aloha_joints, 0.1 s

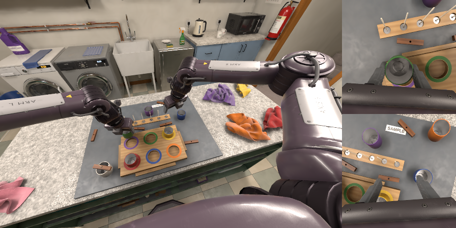R joints 107 39 -110 97 -63 -2 -50, 585 -149 138, 34 12 -93, 32 -95 0, 76. L joints 107 33 -116 103 -61 -2 -37, 529 112 88, 25 -8 -97, -28 -96 1, 54. Torso joints 748. Base. Camera 134 -21 598, 65 -18 -74, -26 -96 0
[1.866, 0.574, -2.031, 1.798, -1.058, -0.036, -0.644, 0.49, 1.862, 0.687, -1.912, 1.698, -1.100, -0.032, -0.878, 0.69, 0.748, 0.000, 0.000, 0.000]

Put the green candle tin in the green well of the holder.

[1.843, 0.464, -1.985, 1.804, -1.087, -0.053, -0.553, 0.40, 1.812, 0.682, -1.927, 1.550, -1.003, -0.041, -0.995, 0.69, 0.748, 0.000, 0.000, 0.000]
